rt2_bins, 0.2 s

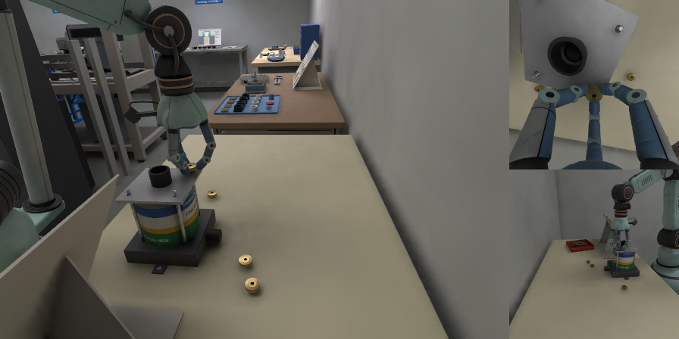R 342 95 167, -1 0 -100, 29 96 0, 20, tips 0 -18 146, 16 9 146, -15 10 146. Base. Camera 500 -430 431, -4 88 -47, 100 2 -5

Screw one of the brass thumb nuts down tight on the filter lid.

0 128 128 128 127 127 37 247 128 131 126 124 126 125 132 126 125 128 128 128
